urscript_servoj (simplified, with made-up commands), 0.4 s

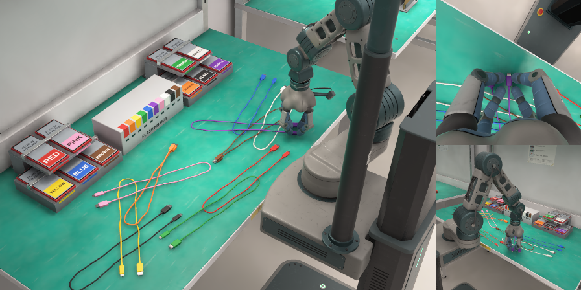R joints 102 -85 15 135 0 30 -91, 287 -246 25, 0 0 -100, 28 96 0, 25, tips 0 -22 158, 22 0 158, 0 22 158, -22 0 157. Torso joints 560. Base. Camera -369 1107 1201, 44 -62 -64, -82 -58 0
servoj([1.7885, -1.4804, 0.2560, 2.3568, -0.0012, 0.5289, -1.5919])
rq_move(215)
set_thumb([0.000, -0.022, 0.158])
set_index([0.022, 0.000, 0.158])
set_middle([0.000, 0.022, 0.158])
set_ring([-0.022, 0.000, 0.157])
set_torso([0.560])
set_base([0.000, 0.000, 0.0000])

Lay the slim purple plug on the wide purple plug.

servoj([1.7879, -1.4767, 0.2930, 2.3589, -0.0008, 0.4891, -1.5962])
rq_move(220)
set_thumb([0.000, -0.019, 0.158])
set_index([0.022, 0.000, 0.157])
set_middle([0.000, 0.019, 0.158])
set_ring([-0.019, 0.000, 0.157])
set_base([0.000, 0.000, 0.0005])
